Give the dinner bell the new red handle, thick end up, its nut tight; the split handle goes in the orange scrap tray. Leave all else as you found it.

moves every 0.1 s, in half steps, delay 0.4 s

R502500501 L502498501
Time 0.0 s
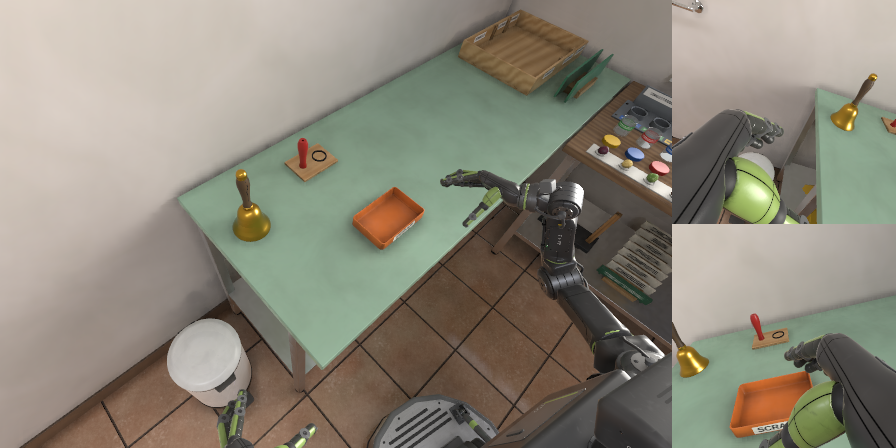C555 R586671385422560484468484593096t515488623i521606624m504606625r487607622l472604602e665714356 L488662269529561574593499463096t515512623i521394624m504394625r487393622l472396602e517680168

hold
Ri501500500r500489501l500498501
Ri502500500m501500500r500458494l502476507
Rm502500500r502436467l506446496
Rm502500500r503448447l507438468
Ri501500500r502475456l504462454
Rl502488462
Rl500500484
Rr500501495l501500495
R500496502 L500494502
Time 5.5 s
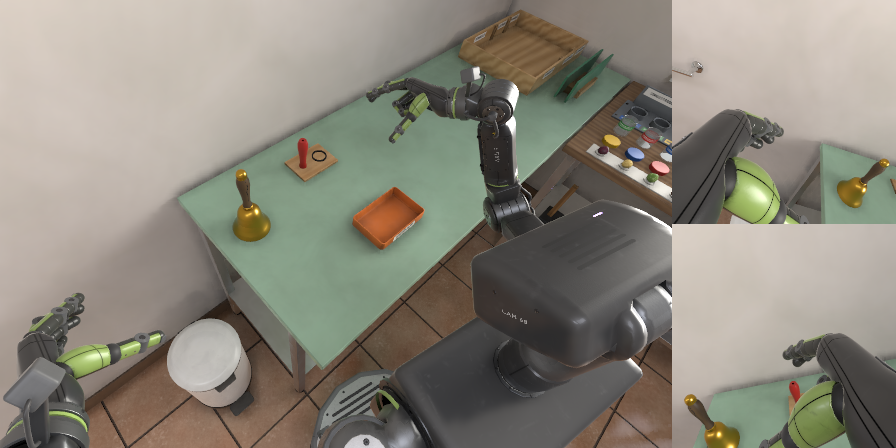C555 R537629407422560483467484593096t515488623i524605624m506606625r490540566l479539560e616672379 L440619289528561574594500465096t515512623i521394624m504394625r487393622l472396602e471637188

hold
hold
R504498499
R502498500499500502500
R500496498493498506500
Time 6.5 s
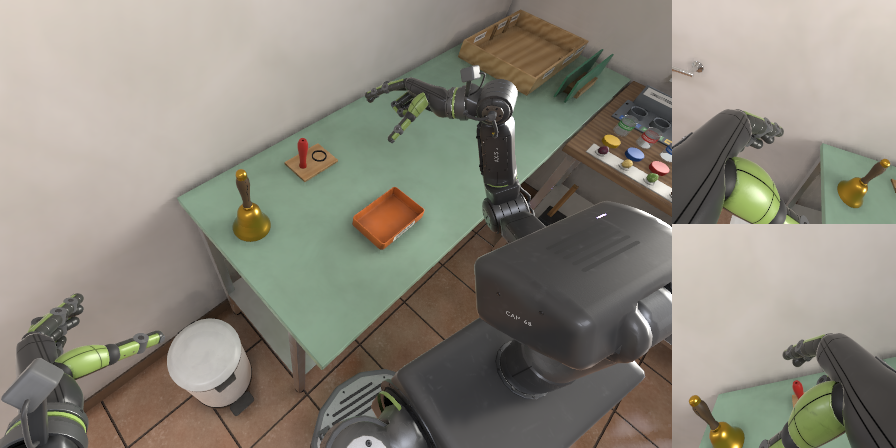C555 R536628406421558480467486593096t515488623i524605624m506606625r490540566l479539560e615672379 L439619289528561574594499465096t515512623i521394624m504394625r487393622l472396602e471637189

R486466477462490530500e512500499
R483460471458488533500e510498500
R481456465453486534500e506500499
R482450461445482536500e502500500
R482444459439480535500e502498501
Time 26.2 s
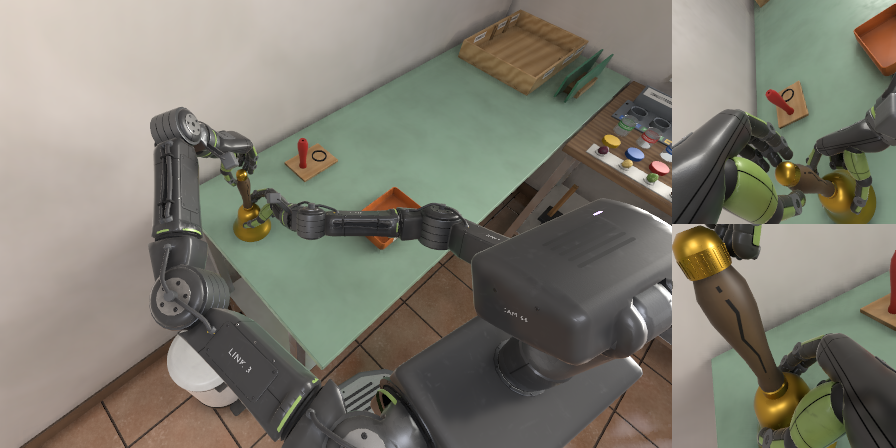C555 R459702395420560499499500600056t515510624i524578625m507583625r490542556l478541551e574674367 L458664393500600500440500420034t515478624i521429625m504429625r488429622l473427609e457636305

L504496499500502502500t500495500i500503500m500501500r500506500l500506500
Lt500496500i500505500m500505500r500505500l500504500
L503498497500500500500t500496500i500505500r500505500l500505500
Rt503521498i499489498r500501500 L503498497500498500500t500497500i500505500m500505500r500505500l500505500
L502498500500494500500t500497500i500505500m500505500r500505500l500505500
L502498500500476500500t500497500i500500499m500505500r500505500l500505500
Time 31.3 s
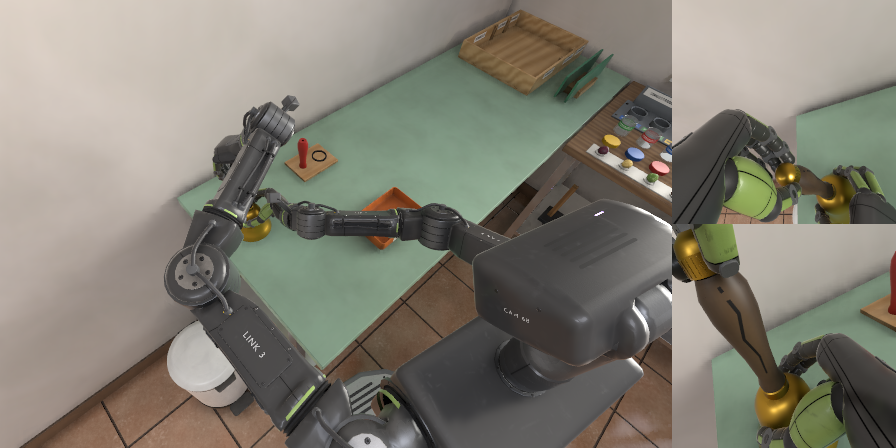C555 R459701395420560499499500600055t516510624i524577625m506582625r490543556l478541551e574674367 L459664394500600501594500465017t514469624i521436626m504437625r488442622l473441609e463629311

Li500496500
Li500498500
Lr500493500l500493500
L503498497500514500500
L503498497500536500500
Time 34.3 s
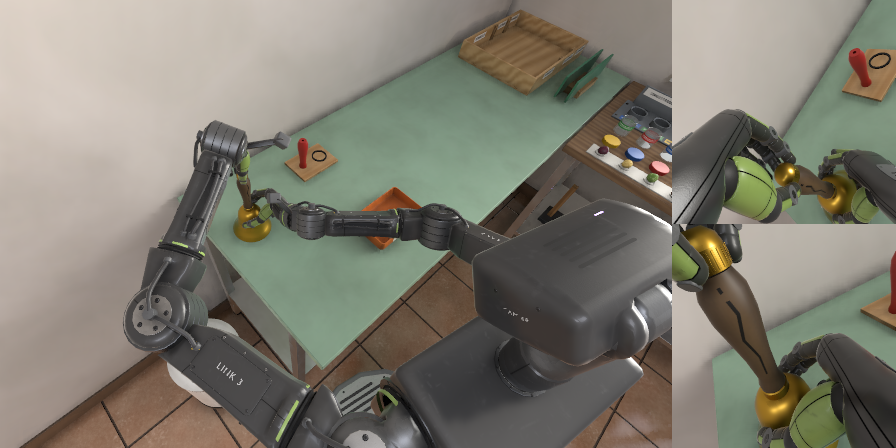C555 R459701395420560499498500600055t515510624i524577625m506582625r490543556l478541551e574674367 L459664393500600501532500405017t514469624i521437626m504437625r488443622l473441609e451634297

L504498501498438500500t503489497i499507498m500503499
L504498499500470500500t501497500i500502500m500501500
L504498499500496500500t500501500i500499500m500499500r500499500l500499500
L503498497500524500500t500504500i500497500m500497500r500496500l500496500
L503498497500550500500t500504500i500496500m500496500r500495500l500495500
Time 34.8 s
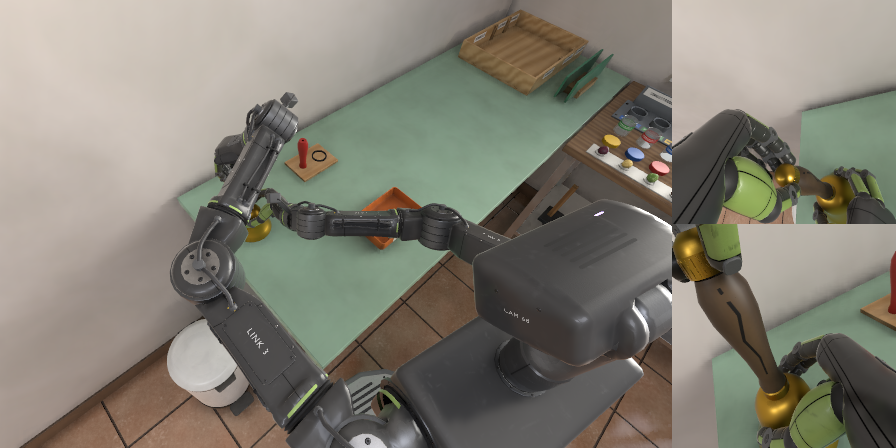C555 R459701395420560499498500600055t515510624i524577625m506582625r490543556l478541551e574674367 L459664394500600501596500472017t514469624i521438626m503437625r488443622l473441609e465629312

L503498497498580500500e445508449
L503498495498602500500i500497500m500499500r500496500l500496500
L501498494500610500500t501501500i500498499r500493500l500493500
L501498494502610500500i500499499m501500500l500494500e454522445
L501498496502606500500i500500499
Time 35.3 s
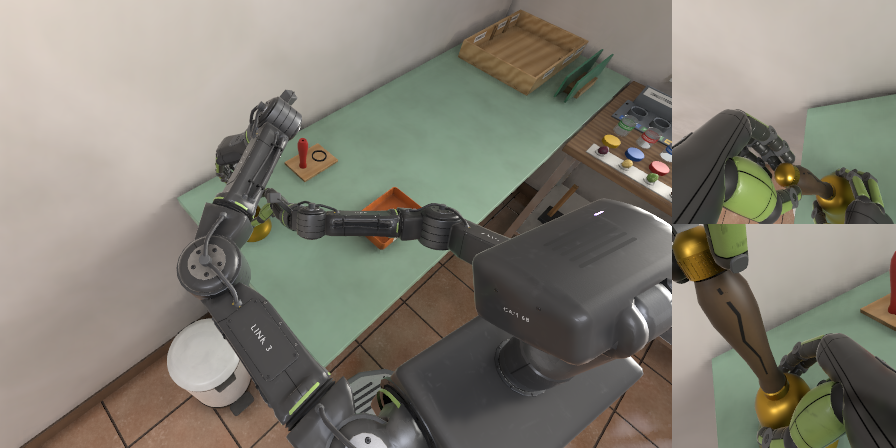C555 R459701395420560499498500600054t515510624i524577625m506582625r490543556l478541551e574674367 L459664394499600501594501467024t513472624i521434626m503434625r488440622l473437609e464629312

L500496498500602500500t501500500
L500498498500596500500
L500496500502594500500
L500498498502588500500t500496500i500504500m500505500r500506500l500505500
L501498498500572502500
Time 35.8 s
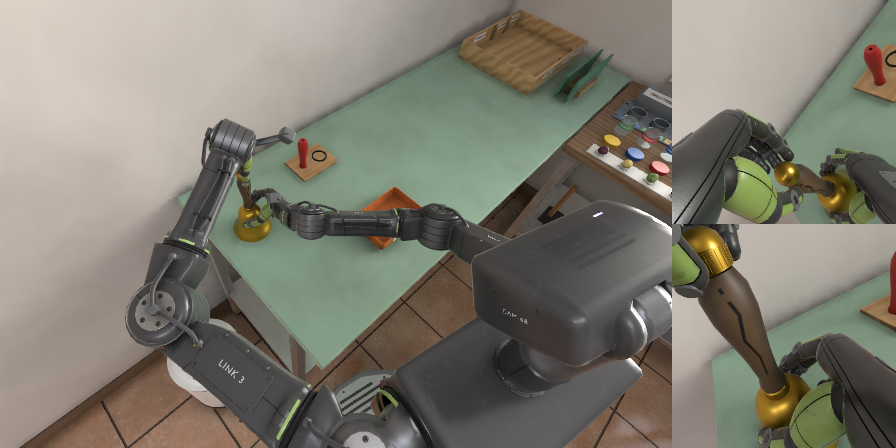C555 R459701395420560499499500600054t515510624i524577625m506582625r490543556l478541551e574674367 L459664393500600500526500403027t514474624i521432625m504432625r488432622l473430609e451634297

L504500499500550502500t500496500m500505500r500506500l500505500
Lt500496500i500498500m500500499r500506500l500506500
L501496498500496500500t500501500i499500500m500501499r500504500
L501496498500470500500t501495498i499503499m500502499
L503498497500444500500t501489497i500507499m500505499e469502464
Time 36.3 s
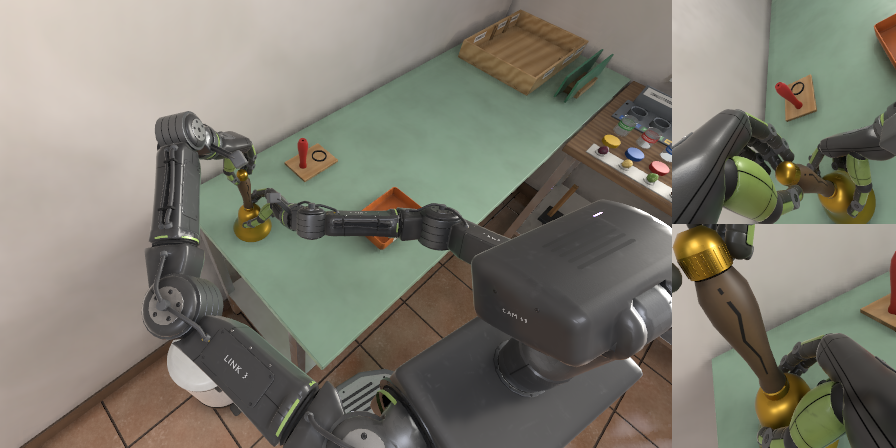C555 R459701395420560499499500600054t515510624i524577625m506582625r490543556l478541551e574674367 L459664393500600500448500415022t515471624i521434625m504435626r488436622l472433610e455636303

L504498499500422500500t501487496i500508498m500505499
L504496499500412500500t501490498i500506499
L506498501502408500500t501489497i499507498m500505498
L507498502502406500500t502488496i499508498m500506498
L505498503500400498500t502487496
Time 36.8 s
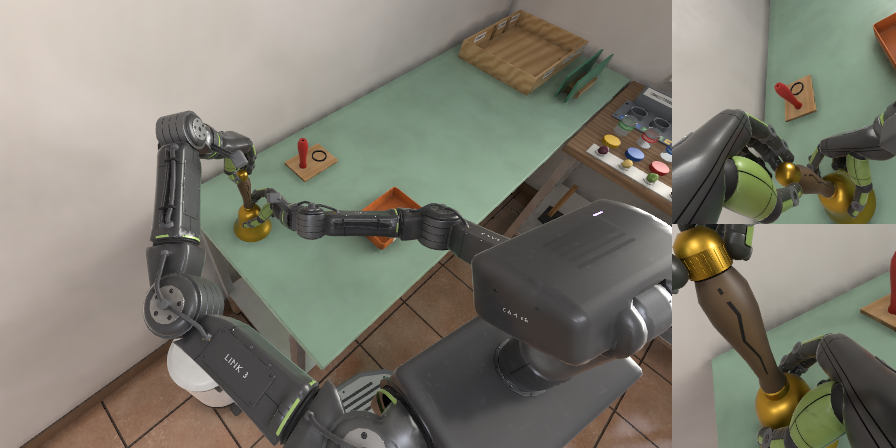C555 R459701395420560499498500600054t515510624i524577625m506582625r490543556l478541551e574674367 L459664393500600500458500409019t515469624i521435625m504436625r488441622l472439609e453637301

L505498503500394498500t502486496i500509498m501507498r500501500l500501500
L505498503500388498500
L503498503500388498500
L503498503500402500500
L504498501498424500500i499507498m500505498
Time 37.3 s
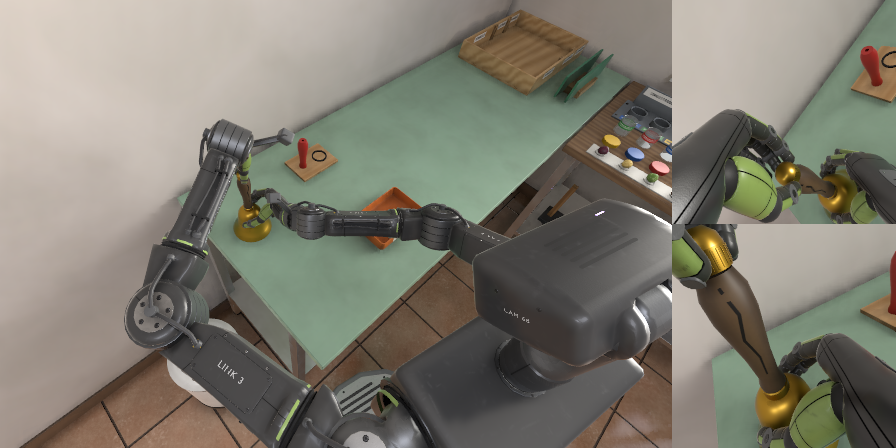C555 R459701395420560499499500600054t515510624i524577625m506582625r490543556l478541551e574673367 L459664393500600500541500409017t515468624i521435625m503437625r488441622l472439609e452633298

L504500501498452500500t501493498i500503499m500503499
Lt501500500i500499500m500499500
Lt501502500i500498500m500498500r500497500l500497500
Lt501504500i500496500m500496500r500495500l500495500
hold
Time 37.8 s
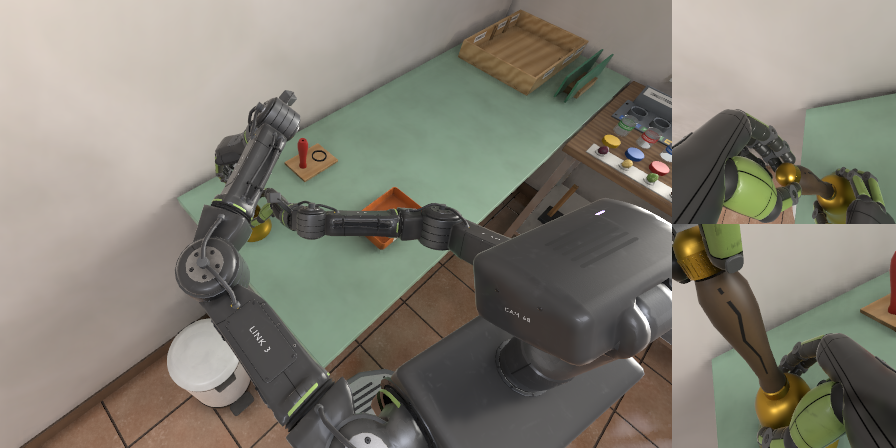C555 R459701395420560499498500600054t515510624i524577625m506582625r490543556l478541551e574673367 L459664394500600501597500477017t515469624i521437625m504437625r488442622l472440609e466630314

Li500498500
Lm500499500r500493500l500493500
L503496497500514500500l500494500e489496490
L503496497500536500500
L501496496500564500500r500499500
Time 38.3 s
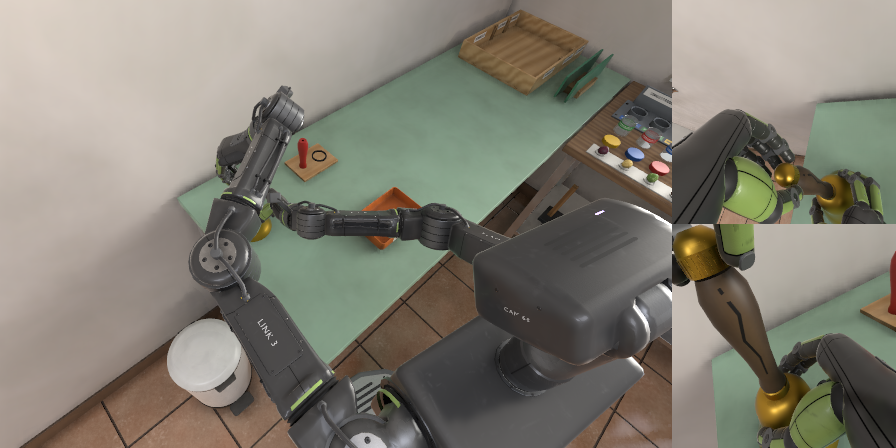C555 R459701395420560499498500600054t515510624i524577625m506582625r490543556l478541551e574673367 L459664394499600500599501485025t515473624i522433625m504433626r488438622l472436609e469629316

L501498496500592500500
L501498494500608500500e434516429
L501498494500612500500
Rt498521497m501491499 L501498496502608500500
Re498502500 L501500496502600500500e478516470
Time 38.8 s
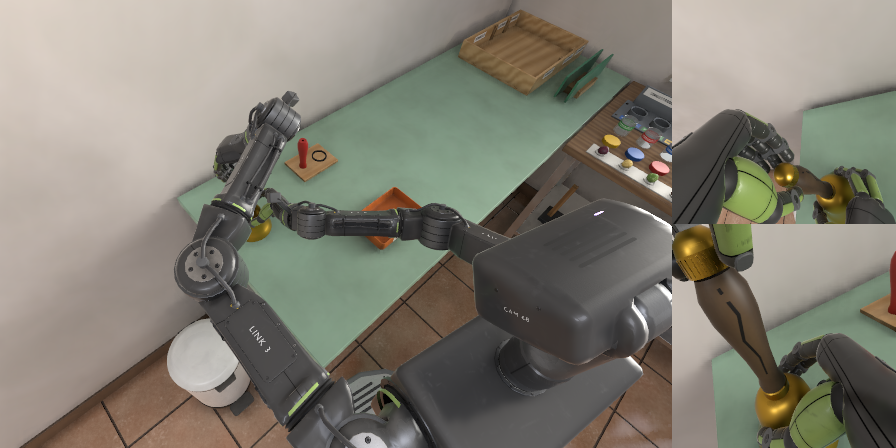C555 R459701395420560499498500600054t515510624i524577625m506582625r490543556l478541551e574674367 L459664394500600500592500460027t515474624i521432625m504432626r488431622l472429609e463630311

L501496498502594500500
L500496498500594500500
L500498498500594500500t500498501i500503500m500504500r500504500l500504500
L502500500502582501500t500496501i500505500m500506500r500506500l500505500
L504500499502564501500t500496500r500506500l500505500
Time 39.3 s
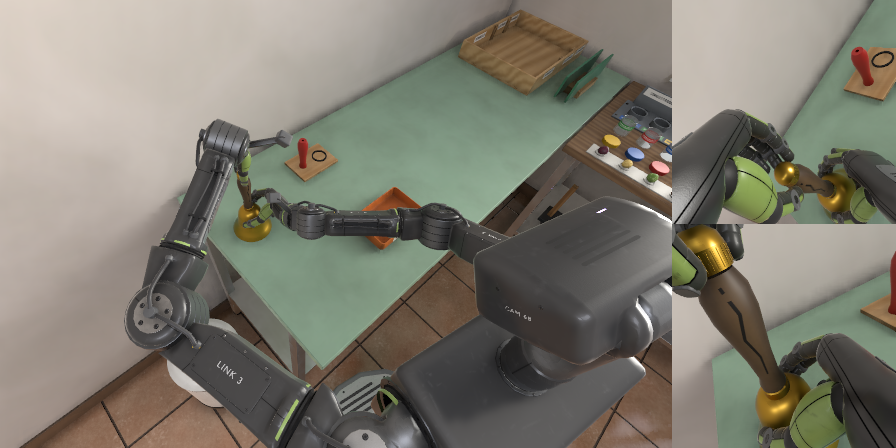C555 R458701395420560499498500600054t515511624i524577625m507582625r490543556l478541551e574673367 L459664393500600500518500402027t515474624i521432625m504432626r488432622l472429609e450634296

Rt500520498m499490499 L503498497500538500500t500494500i499500500m500500499r500506500l500506500
Lt500498499i499502499m500502499r500505500l500507500
L501496498500484502500t500492498i499505499m500504499
L501496498500458502500t501486495i500509497m501507498
L503496497500434500500t501484495i500509497e468500462
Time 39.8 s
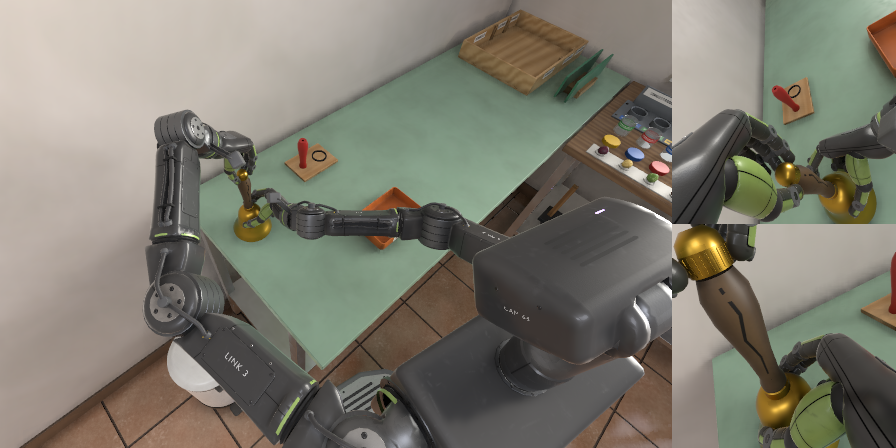C555 R458701395420560498498500600054t515511624i524577625m507582625r490543556l478541551e574673367 L459664393500600501444501417021t515471625i522435626m504436626r488437622l472434610e456636303

L504496499500418498500t501484495i500510497m501507497
L504496501502408500500m500508497
L504496501502406500500
L504496501500404500500
L505496503500398498500
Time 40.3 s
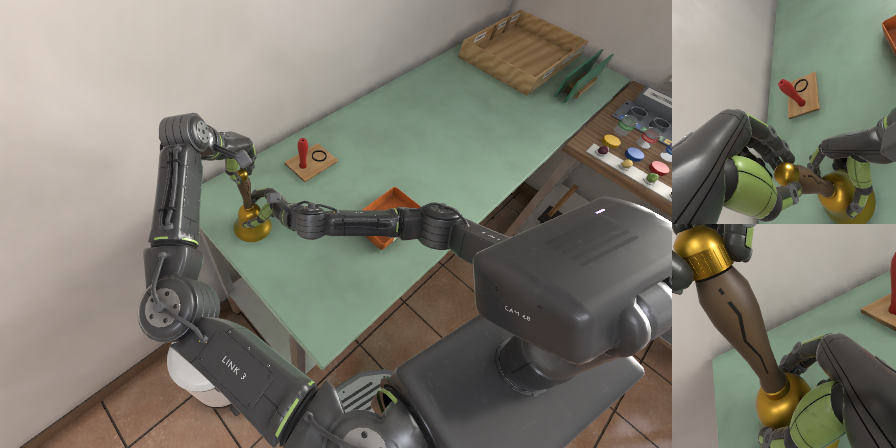C555 R458701395420560499498500600054t515511624i524577625m507582626r490543556l478541551e574673367 L459664392500600500463500407018t515468624i521436625m504436626r488442622l472441610e452636299

L505496503500392498500
L503496503500388498500
L503496503500390500500e571480572
L502498501500410500500
L504496499500436500500t501488497i499506499m500506498
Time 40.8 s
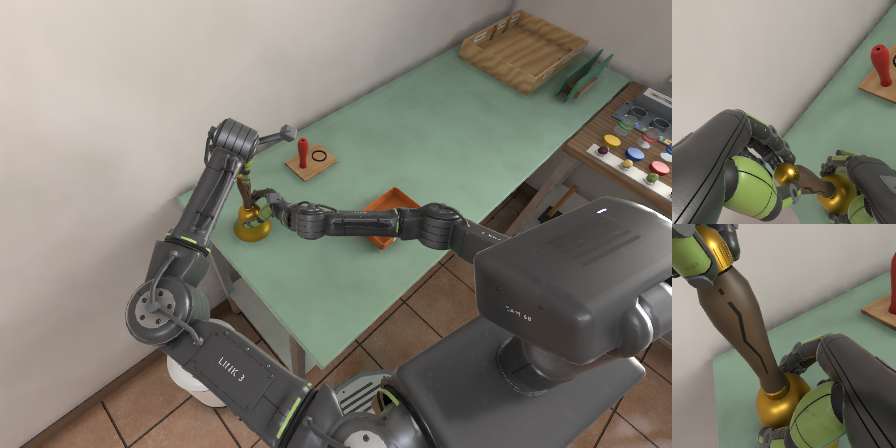C555 R458701395420560499498500600054t515510624i524577625m507582626r490543556l478541551e574673367 L459664393500600500549500413017t515468624i522437625m504436626r488442622l472441610e452632299

L504498499500466500500t501496499i500502499m500502499
Rt501521497 L504498499498494500500t500501500i500499500m500499500r500499500l500499500
L503498497498522500500t500503500i500497500m500497500r500496500l500496500
L503498497500546500500t500504500i500496500m500496500r500495500l500495500
L503498495500576500500e442508446
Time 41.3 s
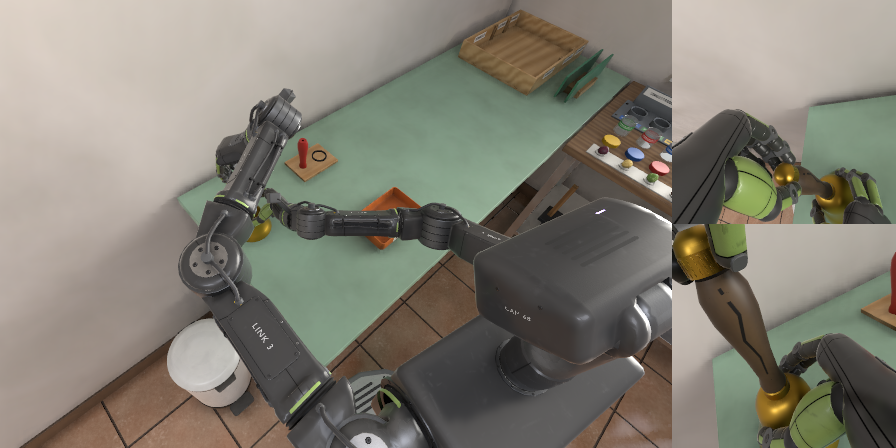C555 R458701395420560499498500600054t515510624i524577625m507582626r490543556l478541551e573673367 L459664394500600501598500480017t515468624i522437625m503436626r488442622l472441610e467628314

L501498496500600500500t500503500i500499500r500494500l500494500
L501496494500610500500m501500499r500494500l500493500
L501498496500612500500i499500500e456520445
Re498502500 L501498496500608502500
L501496498502602501500
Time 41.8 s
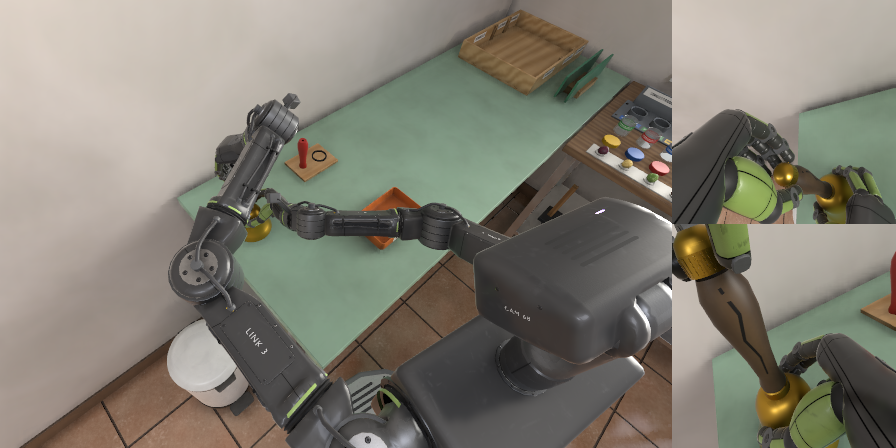C555 R459701395420560499498500600054t515510624i524577625m507582626r490543556l478541551e574673367 L460664394500600500589500454026t515473624i522433625m503431626r488437622l472436610e461629309

L500494498502596500500
L500502498500594500500
L500498500502588500500t501495500i500504500m500504500r500506500l501506500
L502498500502574500500i501500500
L501498498500554500500t500495500i500499500m500504500r500506500
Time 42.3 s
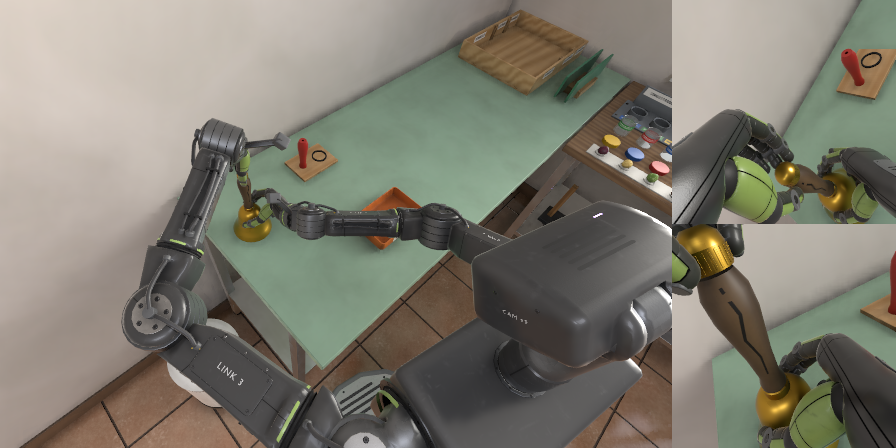C555 R458701395420560499498500600054t515511624i524577625m507582626r490543556l478541551e574673367 L459663393499600500509500400027t514474624i521432625m504432625r488431622l472429610e450633296

Lt500496500m500505500r500506499l500506500
L504498499500498502500t500499500i500502500m500501500r500502500l500502500
L503498497500472502500t500494498i500505499m500501499
L503498497500446500500t501489497i500507499m500502499r500499500
L504496499500424500500t501488496i499506498m500504498
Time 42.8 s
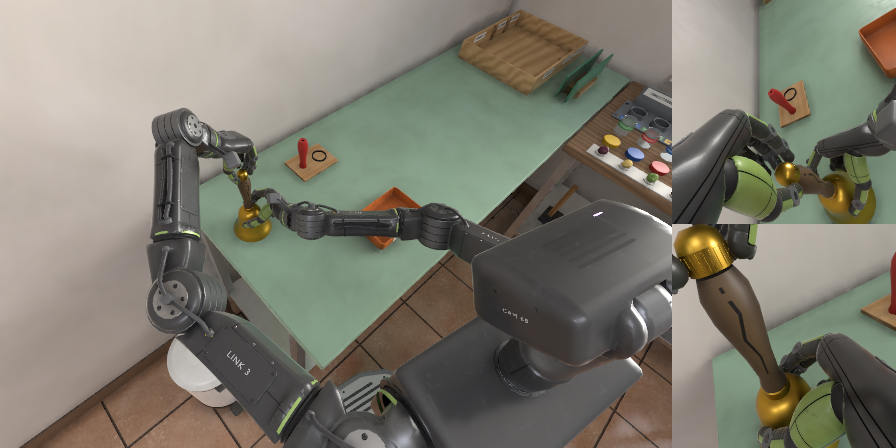C555 R459701395420560499498500600054t515511624i524577625m507582626r490543556l478541551e574674367 L459664392501600500441501419021t515470624i521433625m504435625r488437622l473435610e456635304

L504496501500412500500t502488496i499507498m500505498
L505496503501408498500t502487496i499508498
L505496503501406498500
L505496503500402498500t502486496i500509498m500506499r500501500l500501500
L505496505500394500500m501506498
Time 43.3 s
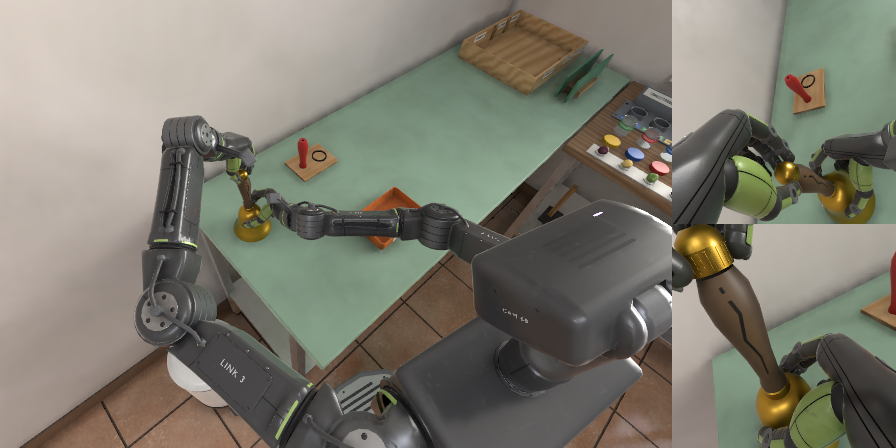C555 R458701395420560499498500600054t515511624i524577625m507582626r490543556l478541551e574674367 L459664392500600500471500404018t515467624i521435625m504435625r487439622l473437610e452636298

L503498503500388500500
L503498503500388500500e564476571
L503498503500400500500t502484495m500505498r500501500l500501500
L502498501500420500500
L502498500500450498500t501492498i499504499m500503499
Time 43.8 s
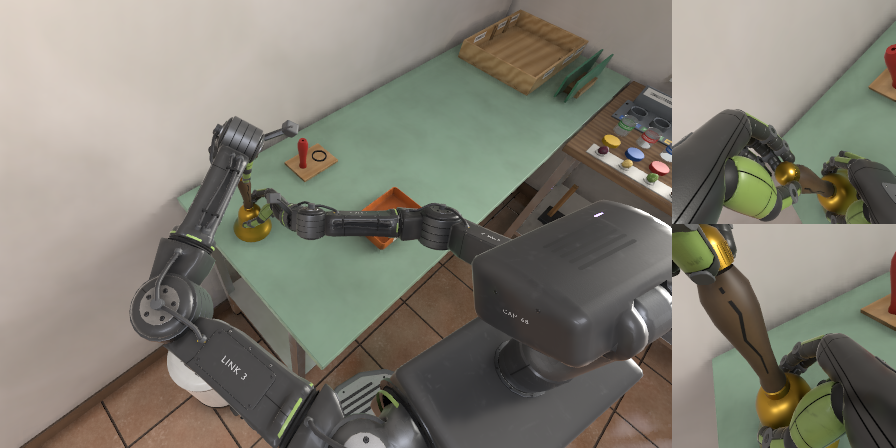C555 R459701395420560499498500600054t515511624i524577625m507582626r490543556l478541551e574674367 L459664393500600500557500418017t515468624i522436625m504436625r487440622l473438610e454632300

Lt501500500i500499500m501500500r500499500l500499500
L501498498498496500500t501502500i500498500m501498500r500497500l500497500
Lt501504500i500496500m500497500r500495500l500495500
Li500497500m500497500
Li500499500m500499500
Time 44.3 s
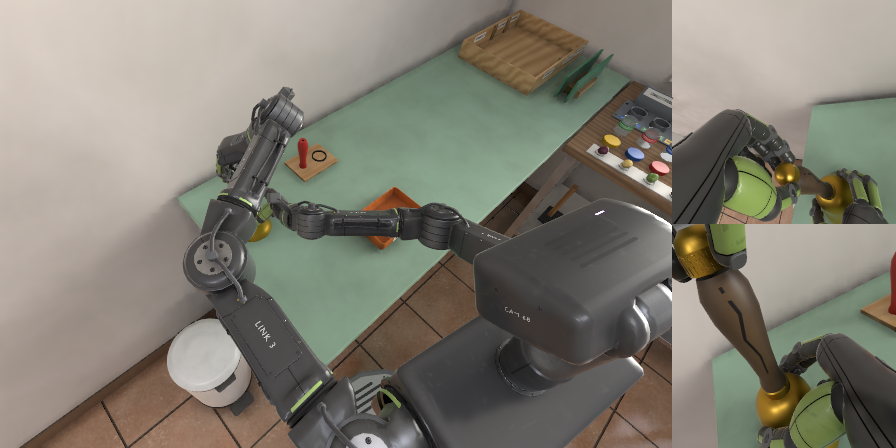C555 R459701395420560499498500600054t515511624i524577625m507582626r490543556l478541551e574673367 L459664394500600501599500483017t514468624i522436625m504436625r487441622l473439610e468628315

Lt500502500r500495500l500495500
L504498499500512500500
L503498497500532500500m499500500
Rt501520498m499490498 L501498496500560500500t501501500
L503498495500590500500i500499500e436510439
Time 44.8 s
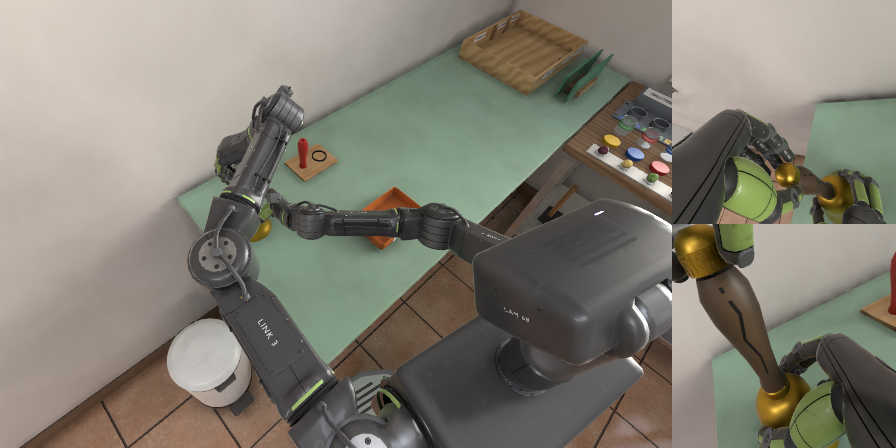C555 R459701395420560499498500600054t515511624i524577625m507582626r490543556l478541551e574673367 L459664394500600500599500485025t514472624i522432625m505432625r487436622l473434610e469628316

L503498495500608500500
L503496495500612500500
L501496496502608500500
L501498496502604500500
L500498498502600501500e493514489
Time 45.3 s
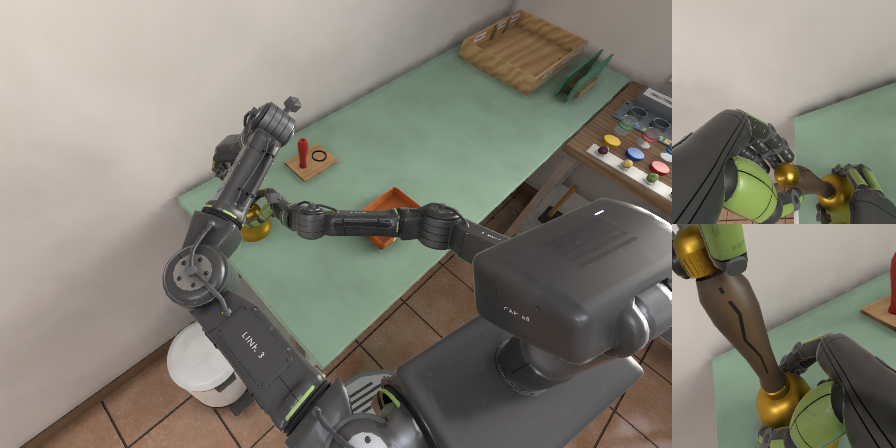C555 R459701395420560499498500600054t516511624i524577625m507582626r490543556l478541551e574673367 L459664394500600500584500445026t515474624i522433625m504433625r487432622l473430610e459630307

L500498498502596501500
L500496498500592500500t500497500i499503500m500504500r500504500l500504500
L502500500500580500500t500496500i499504500m500505500r500505500l500505500
L504498499500566500500i500504500m500505500r500505500l500505500
L503498497500540502500t500496500i500499500m500499500r500505500l500506500
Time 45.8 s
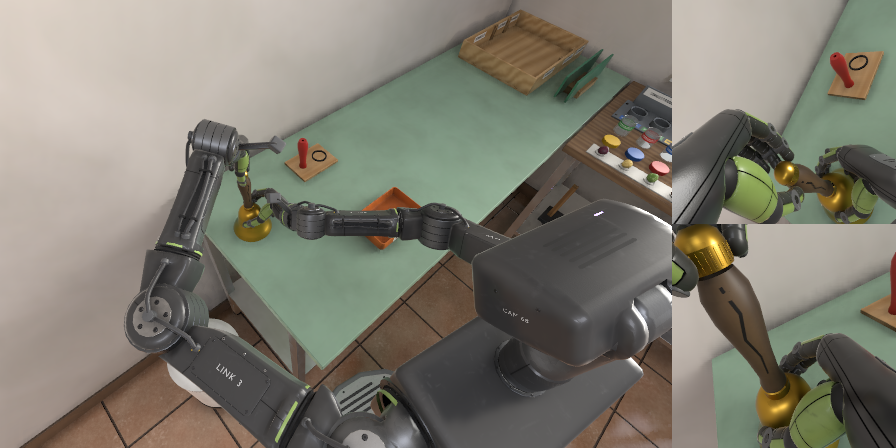C555 R459701395420560499498500600054t515511624i524577625m507582626r490543556l478541551e574673367 L459664393500600500500500400027t515474624i522432625m504432625r487432622l473430610e450635296

L501498498500512502500r500505500l500506500
L501498498500482500500t500499499i500502499m501502499
L503498497500460500500t500495498i500505499m501505499
L504496499500436500500t500492498i500507499
L504496499500418500500t501491498m500505499e473492463
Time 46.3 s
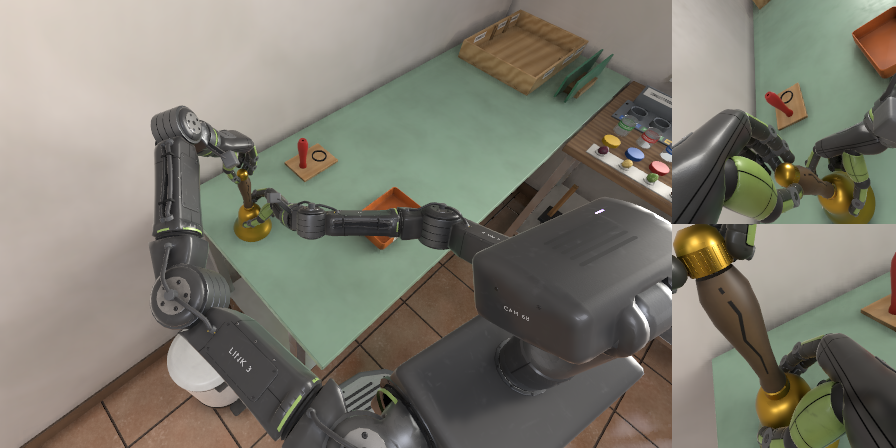C555 R459701395420560499498500600054t516510624i524577625m507582625r490543556l478541551e574673367 L459664393500600500440500420021t515471624i521435625m503436626r487437622l472435610e457635305

L504498499502408500500t501489497i499506499m500506498
L504498501502406500500t501488496i499506498
L505498503500404498500t501487496i499507498m500507497
L505498503500398498500t501487496i500508498
L503498503500392498500
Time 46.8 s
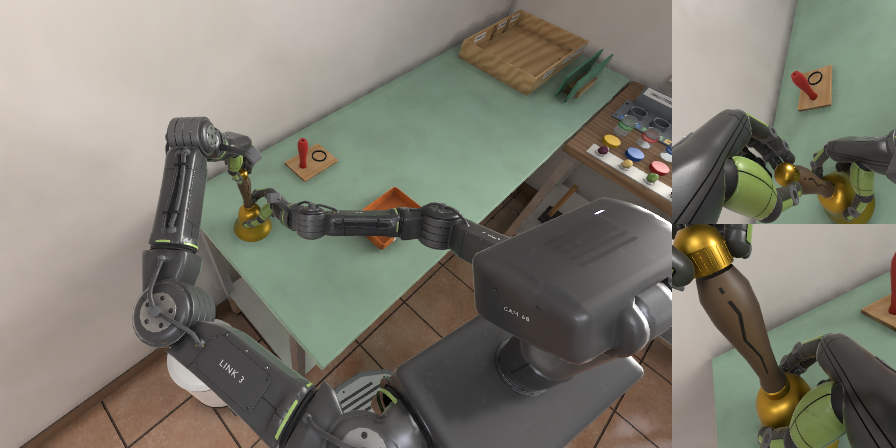C555 R459701395420560499498500600054t516511624i524577625m507582625r490543556l478541551e574673367 L459664393500600500479500402019t515469624i521436625m504435626r487441622l472440610e451636298

L503498503500388500500
L503498503500390500500
L502498501500410500500
L502498500500436500500t501490497i499505498m500505498
L504498499500466500500t501496499i500501499m500502499
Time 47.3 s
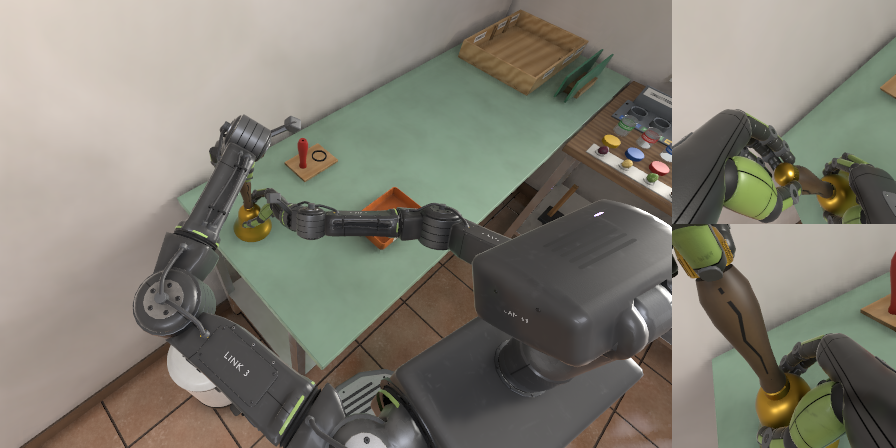C555 R459701395420560499498500600054t516510624i524577625m507582625r490543556l478541551e574673367 L459664393500600500565500424017t515468624i521437625m504436626r487441622l472440610e455631302

L503498497500492500500t500501500i500499500m500499500r500499500l500499500
L503498497498522500500t500503500i500497500m500497500r500496500l500496500
L503498497498548500500t500503500
L501498498500576500500i500498500e445506451
L501498496500600500500m500499500r500498500l500498500
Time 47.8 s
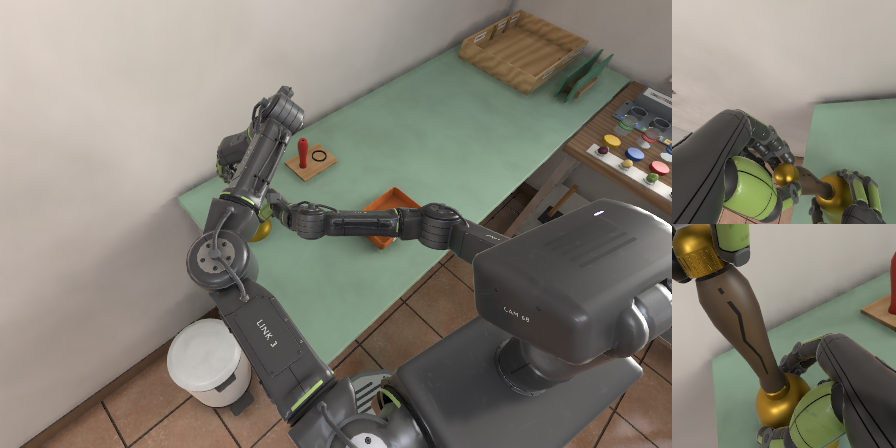C555 R459701395420560499498500600054t516510624i524576625m507582625r490543556l478541551e574673367 L459664394500600501599501485018t515468624i521436625m503435626r487441622l472440610e469629315

L501496494500610500500t500502500r500494500l500493500
L501496494500612500500
L501498496502608500500t500502501m501500500e467518458
L501498498502602500500
L501496498502596500500
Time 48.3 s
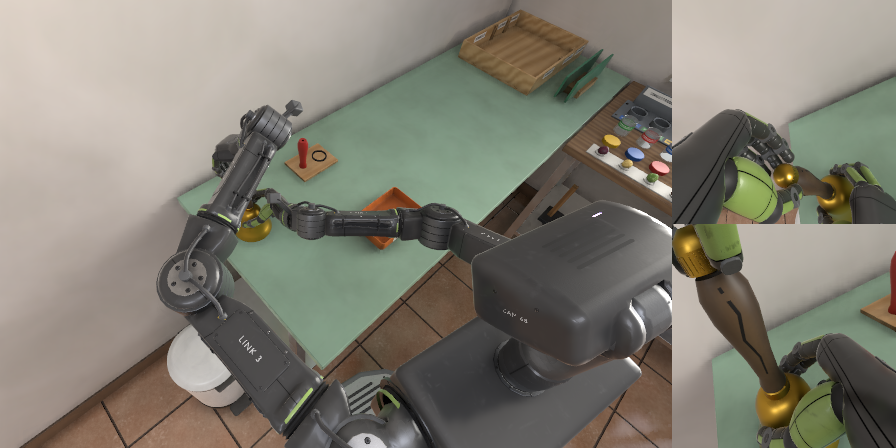C555 R459701395420560499498500600054t516510624i524577625m507582625r490543556l478541551e574674367 L459664394500600500578500437024t515471624i521433625m503432626r487437622l472436610e458630305

L501498498500594500500
L500498500500588500500t500494500i499504500m500506500r500505500l500505500
L500498500502574500500
L502498500502554501500t500494500i500505500m500506500r500505500l500505500
L503498497500526502500t500498499i500501499m500501499r500506500l500506500
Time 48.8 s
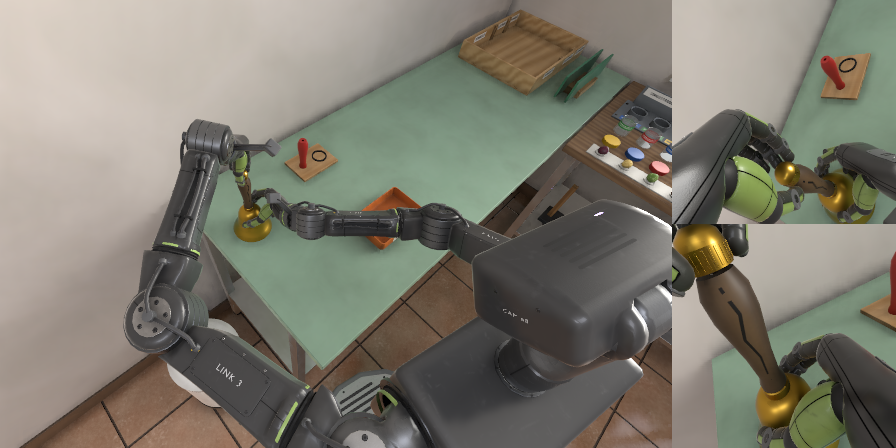C555 R459701395420560499498500600054t516510624i524576625m507582625r490543556l478541551e574673367 L459664393500600500492500400027t515474624i522433625m504432626r487431622l472429610e451635297

L503498497500498500500t500492497i500504498m500502498
L503498497500470500500t501485495i499507498m500504498
L503496497500446500500t501483495i500509498m500505498
L504496499500426500500m500506498e470496462
L504496501500412500500
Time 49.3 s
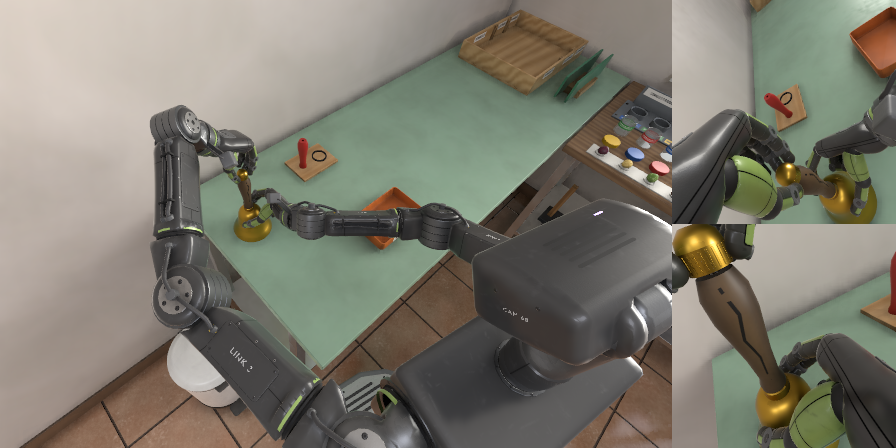C555 R459701395420560499498500600054t516510624i524576625m507582625r490543556l478541551e574673367 L459664393500600501439501421020t516470625i521435626m504436626r487437622l472436610e457635305

L506496501500406500500
L505496503501404498500
L505496503501398498500
L505496503500392498500
L503498505500388500500
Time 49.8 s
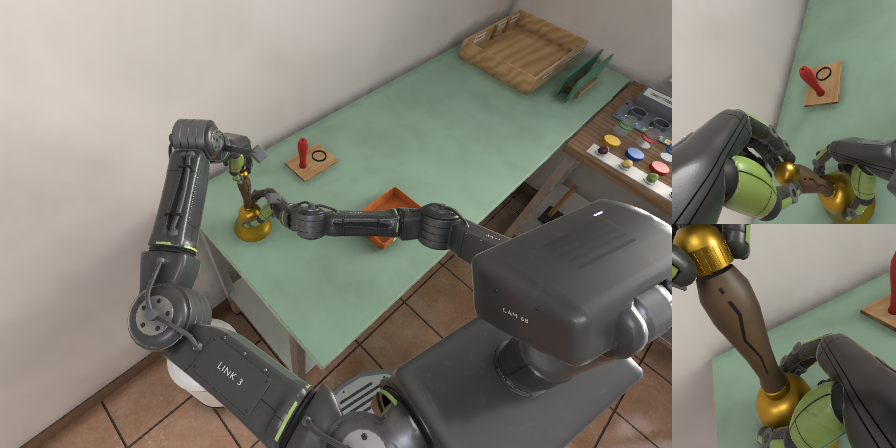C555 R459701395420560499499500600054t516510624i524576625m507582625r490543556l478541551e574673367 L459664393500600500488500401017t515468624i522436625m504436625r487441622l472439610e451635297

L503498505500386500500
L503498503500400500500
L504498501498424499500t504485495
L504498499498454499500t502493498i499504499m500503499
Lt500501500i500499500m500499500
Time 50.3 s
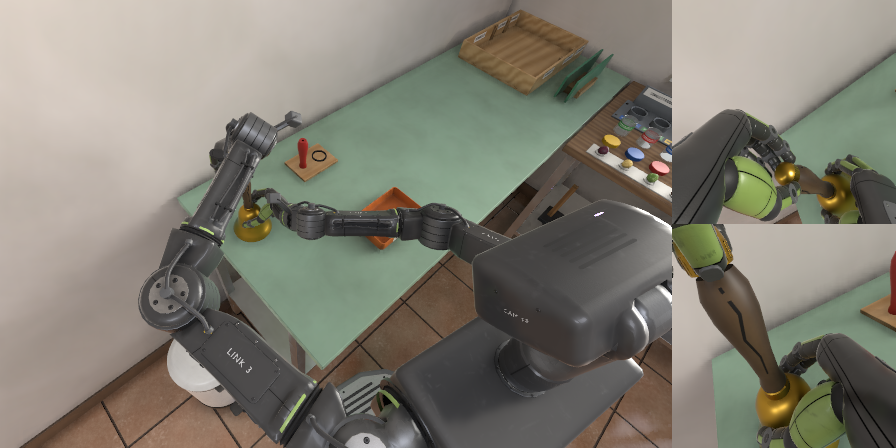C555 R459701395420560499499500600054t516510624i524576625m507582625r490543556l478541551e574673367 L459664393500600501574500433017t514468624i522436625m504436625r487441622l472439610e456631304

L501498498t500502500i500498500m500498500r500497500l500497500
Lt500504500i500496500m500496500r500495500l500495500
hold
Li500499500m500498500
Rt499521498 Lt501502500r500495500l500494500
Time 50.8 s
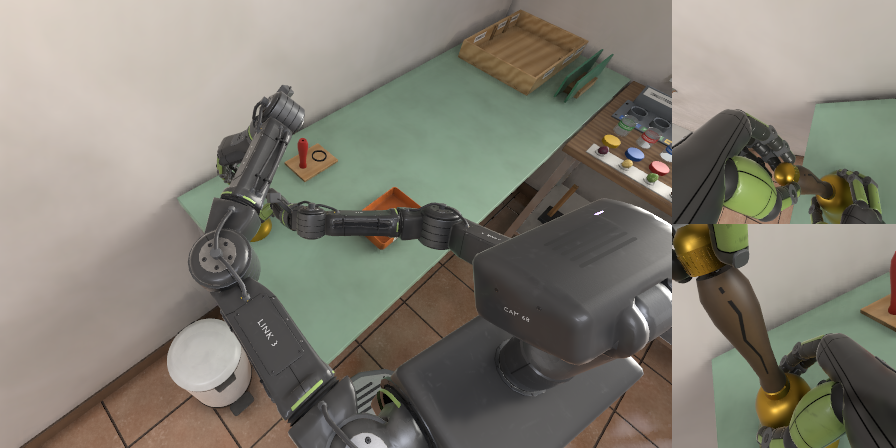C555 R459701395420560499498500600054t516510624i524576625m507582625r490543556l478541551e574673367 L459664394500600501599500485018t514469624i522436625m503436626r487441622l472439610e469629316

L503498497500514500500
L503498497500536500500i499500500m501500500l500496500
L501498496500564500500t501501500
L501498496500590502500e436510437
L501498494500606502500
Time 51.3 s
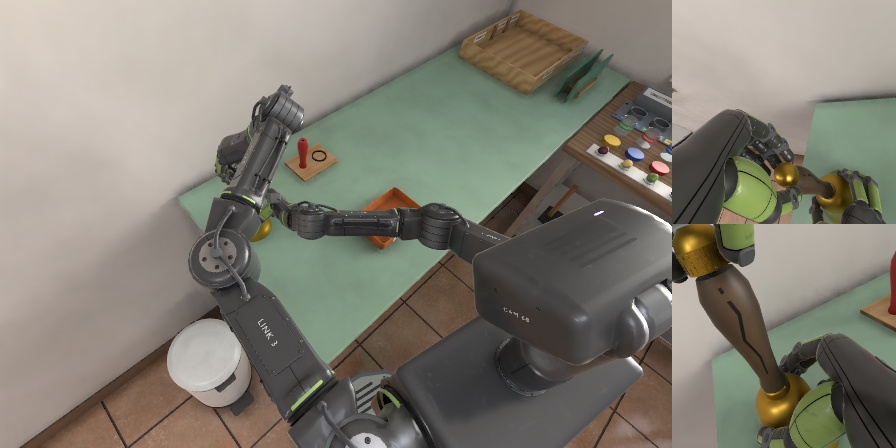C555 R459701395420560499498500600054t516510624i524576625m507582625r490543556l478541551e574673367 L459664394500600500599500485026t514473624i522433625m503432626r487435622l472433610e469629316

L502498493500612500500
L501498496500610500500
Re498500500 L501496498502604500500e478512468
L500498498502598500500
L500496498502594500500
